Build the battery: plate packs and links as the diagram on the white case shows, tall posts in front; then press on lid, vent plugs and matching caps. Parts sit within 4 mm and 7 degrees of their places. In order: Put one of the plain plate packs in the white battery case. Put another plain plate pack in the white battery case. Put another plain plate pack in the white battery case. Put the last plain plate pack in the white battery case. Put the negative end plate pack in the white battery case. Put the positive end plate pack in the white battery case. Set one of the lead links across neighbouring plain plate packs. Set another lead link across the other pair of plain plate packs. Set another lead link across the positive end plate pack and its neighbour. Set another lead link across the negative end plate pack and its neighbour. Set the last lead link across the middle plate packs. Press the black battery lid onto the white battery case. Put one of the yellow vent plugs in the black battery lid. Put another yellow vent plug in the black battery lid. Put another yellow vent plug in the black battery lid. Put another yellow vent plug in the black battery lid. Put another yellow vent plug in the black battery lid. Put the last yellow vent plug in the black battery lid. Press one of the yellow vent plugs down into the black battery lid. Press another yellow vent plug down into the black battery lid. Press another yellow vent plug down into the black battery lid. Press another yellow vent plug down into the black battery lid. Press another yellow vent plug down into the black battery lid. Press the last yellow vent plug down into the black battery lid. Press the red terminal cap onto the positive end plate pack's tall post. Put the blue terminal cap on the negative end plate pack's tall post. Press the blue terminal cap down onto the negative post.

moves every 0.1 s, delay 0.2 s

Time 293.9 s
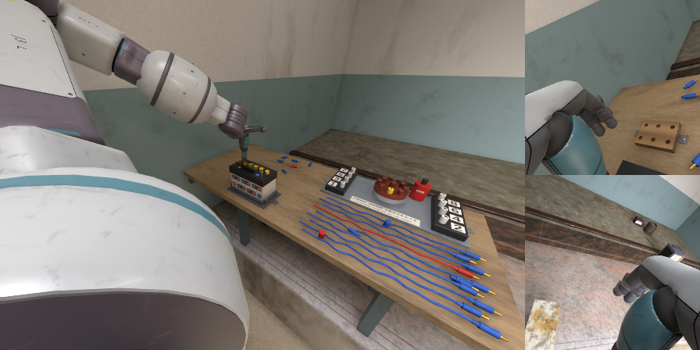C531 R667535232500600501594500533119t521486652i530630654m506630655e613551139 L479583439500596527508526404079t520488654i534389655m509390655e396478349 E570531

L498505505t502516499
L499497504t502516499
L501490500t501514499
L506488494
L511489490t499496500
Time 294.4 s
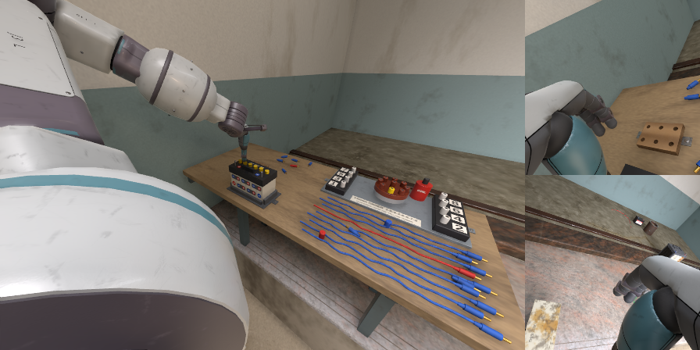C531 R667535232500600500594500533119t521486652i530630654m506630655e613551137 L478581439498596528508529405093t523503653i534389655m509390655e396477346 E570531

L514498488t499491500
L514505490t499490500
L509509494
L503510498
L500512499
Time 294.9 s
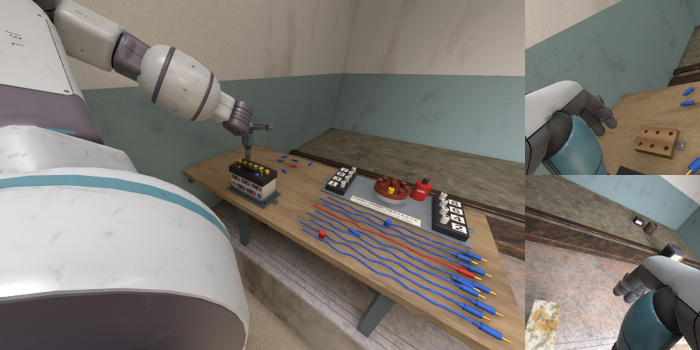C531 R667535232500600500594500533119t521486652i530630654m506630655e613551137 L484579435498595531508531405086t522496653i534389655m509390655e397478348 E570531

L500514500
L500517500
L500521502
L499523503t500504501
L499525504t500506501
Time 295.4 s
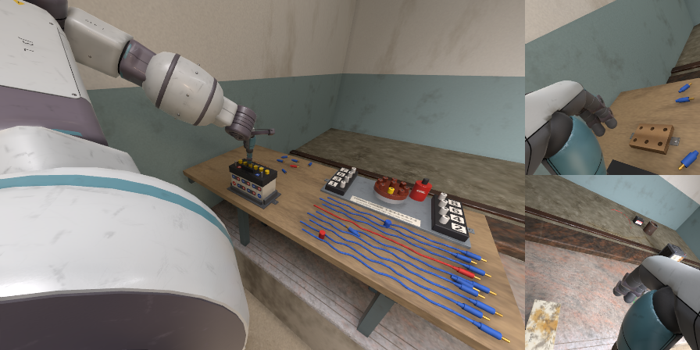C531 R667535232500600500594500533119t521486652i530630654m506630655e613551139 L484582434499596529508529405081t521491653i534389655m509390655e398480351 E570531

Lt501508501
Lt501511501
Lt501513501
Lt501514500
L498523506t501515500
